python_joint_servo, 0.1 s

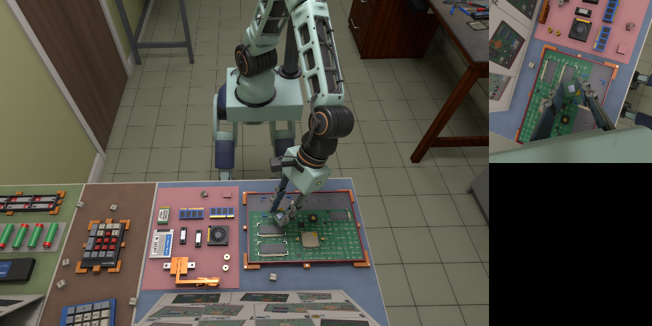R joints -29 21 -16 103 -20 51 84, 537 40 923, 20 -31 -93, -85 -53 -1, 34. Torso joints 246. Base. Camera 922 -45 1648, -60 0 -80, 2 100 -2
arm.servo_j([-0.502, 0.363, -0.277, 1.801, -0.342, 0.892, 1.469])
arm.gripper.move(0.034)
torso.move(0.246)
base.move(0.000, 0.000, 0.000)

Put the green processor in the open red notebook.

arm.servo_j([-0.557, 0.535, -0.300, 1.546, -0.262, 1.089, 1.729])
arm.gripper.move(0.025)
